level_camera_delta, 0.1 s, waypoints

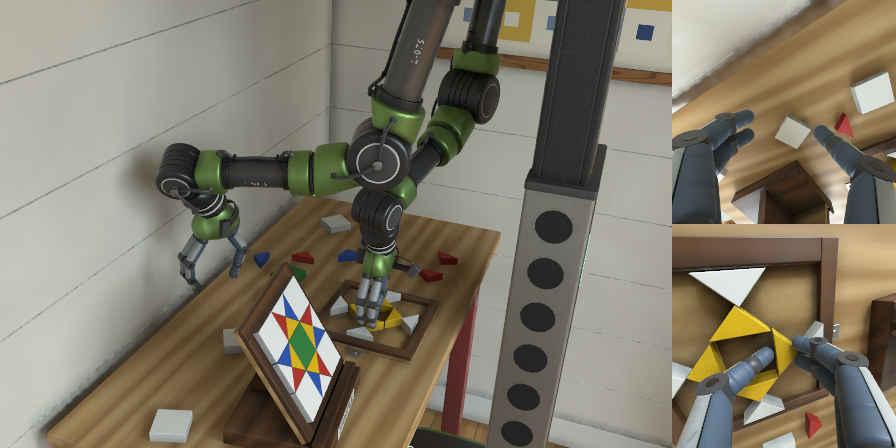R 91 813 1221, -12 96 -27, -37 -29 -88, 21, tips 0 -20 146, 12 17 147, -12 19 147. L -211 718 1208, -8 100 0, 83 7 56, 65, tips 0 42 145, 12 -41 146, -12 -41 147. Base. Camera 846, 1 45 89, 100 -3 0

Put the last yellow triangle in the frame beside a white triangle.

R505480506500499499508t500497500i500505500m500504500 L511503533500511502501t500500500i500500500m500500500 B500500500
